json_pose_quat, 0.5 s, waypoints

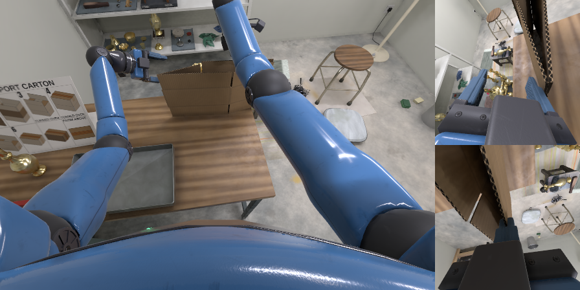R 730 -88 288, 4 -29 -96, 100 5 3, 3. L 728 213 254, 41 -73 -55, -82 -2 -58, 76. Base. Head 0 62. Camera 95 0 806, 47 0 -88, 0 -100 0
{"right": {"position": [0.730, -0.088, 0.288], "rotation": [0.116, 0.684, 0.715, -0.089], "gripper": 0.003}, "left": {"position": [0.728, 0.213, 0.254], "rotation": [0.069, 0.540, -0.696, 0.468], "gripper": 0.076}, "base": [0.000, 0.000, 0.000], "head": [-0.001, 1.081]}

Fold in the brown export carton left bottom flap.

{"right": {"position": [0.716, -0.064, 0.286], "rotation": [0.115, 0.689, 0.710, -0.091], "gripper": 0.000}, "left": {"position": [0.664, 0.206, 0.244], "rotation": [0.209, 0.575, -0.667, 0.425]}}
